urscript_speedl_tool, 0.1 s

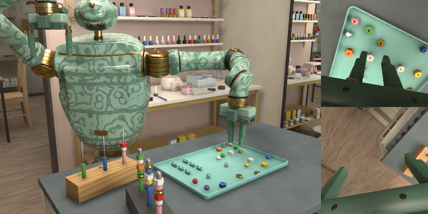R -355 56 1013, 0 100 0, 100 0 -9, 110. L 253 356 998, 0 100 1, 73 1 -68, 29. Base. Camera 410, 0 23 97, 100 1 0

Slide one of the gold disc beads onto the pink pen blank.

speedl(in_tool([0.000, 0.000, 0.000, 0.00, 0.00, 0.00]), a=5) # right
rq_move(0) # right
speedl(in_tool([0.049, 0.028, 0.033, 0.00, 0.00, 0.00]), a=5) # left
rq_move(188) # left
set_base([0.000, 0.000, 0.00])
